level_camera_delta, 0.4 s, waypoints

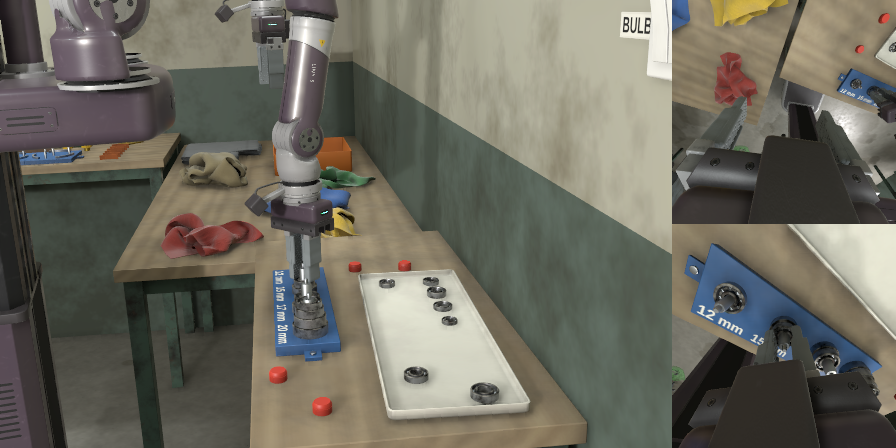R -67 421 1170, 0 100 0, 78 0 -63, 22. L -133 140 1511, 0 100 0, 27 0 -96, 94. Base. Camera 473, -1 28 96, 100 4 0

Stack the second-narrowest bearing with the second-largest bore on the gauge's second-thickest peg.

R531446453500500500521 L499500500500500500500 B500500500
